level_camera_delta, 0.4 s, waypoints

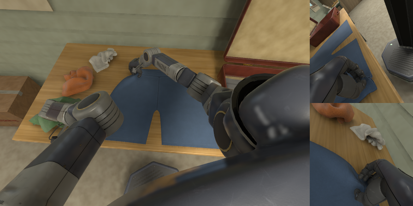R -112 684 591, -1 100 0, -78 -1 63, 28, tips 16 30 122, 21 71 124, 4 74 124, -13 72 122, -27 74 109. L -264 683 219, 1 100 1, -100 1 6, 0, tips 17 -46 121, 21 -60 126, 4 -56 125, -13 -53 122, -28 -54 109. Base. Head -29 60. Camera 1500, 0 87 49, 100 0 0

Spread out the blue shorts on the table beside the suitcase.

R503505498499500499519t499486502i500506501m500504501r500505500l500506500 L499502500500500500500t501483492i499518493m500507497r500501499l500500500 B500500500 E500500
